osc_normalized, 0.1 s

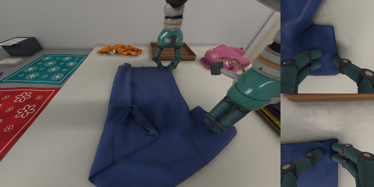R 584 -112 817, 0 -4 -100, 1 -100 4, 17, tips 0 -17 144, 12 17 146, -12 17 146. L 319 -198 817, 0 2 -100, 50 -87 -2, 19, tips 0 18 144, 12 -17 146, -12 -18 146. Base. Head 0 45. Camera 189 0 1047, 71 0 -71, 0 -100 0

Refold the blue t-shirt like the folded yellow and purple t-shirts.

[0.000, 0.006, 0.000, 0.000, 0.000, 0.000, 0.99, 0.000, 0.018, -0.005, 0.000, -0.011, -0.004, 0.000, -0.011, -0.004, -0.002, 0.001, -0.005, 0.000, 0.000, 0.000, 1.00, 0.000, -0.006, 0.000, 0.000, 0.000, 0.000, 0.000, 0.010, -0.004, 0.000, 0.000, 0.000, 0.000, 0.000]
